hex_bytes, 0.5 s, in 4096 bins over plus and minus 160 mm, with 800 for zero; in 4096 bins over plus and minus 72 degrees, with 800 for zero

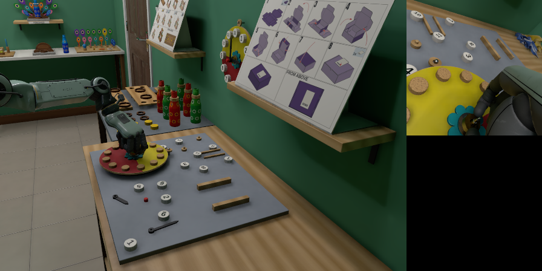R -249 559 1055, 0 100 1, 86 0 -52, 10, tips 22 35 129, 24 75 130, 8 53 83, -13 50 73. Base. Camera 610, 1 42 91, 100 -2 0

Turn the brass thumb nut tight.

8057DE8047FB808D5BFFF800800800800800800800800800800800800800800800
